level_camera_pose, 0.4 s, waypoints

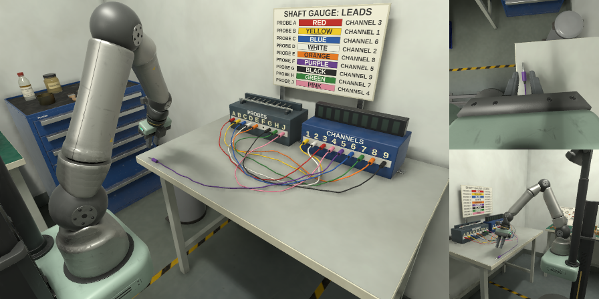R -314 471 968, -36 87 34, 69 0 73, 23. Base. Camera 557, -4 47 88, 100 7 0
R421618492464587534569500573023 B500500500

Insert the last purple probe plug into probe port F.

R420624492464587534568500573023
